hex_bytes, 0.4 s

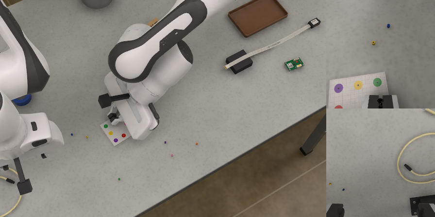R -296 1094 402, 4 100 -2, -95 3 -32, 80. L -107 1222 571, -65 69 -32, -45 0 89, 4. Camera 1248, 2 90 44, 100 -2 0

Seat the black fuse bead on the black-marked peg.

8007FF8008008008000007D080181A800800800F2A
